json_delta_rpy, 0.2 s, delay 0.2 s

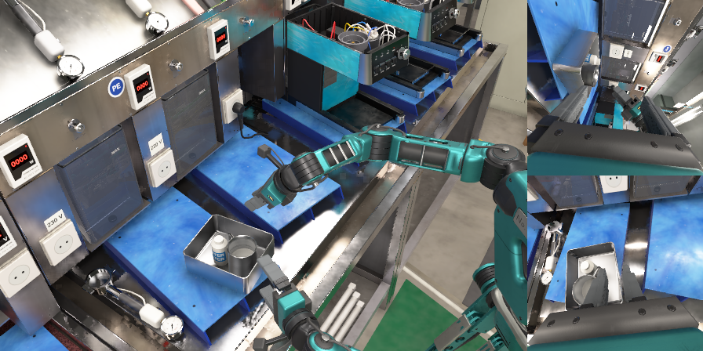R 636 -313 1032, 53 -40 -74, -60 -80 0, 28. L 647 -85 1017, 33 -94 -3, 1 -3 100, 94. Camera 731 574 1893, -10 -75 -66, -99 16 -4

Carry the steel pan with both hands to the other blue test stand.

{"right": {"position": {"x": -0.3, "y": -0.4, "z": -19.4}}, "left": {"position": {"x": -0.1, "y": 0.0, "z": -18.9}}}
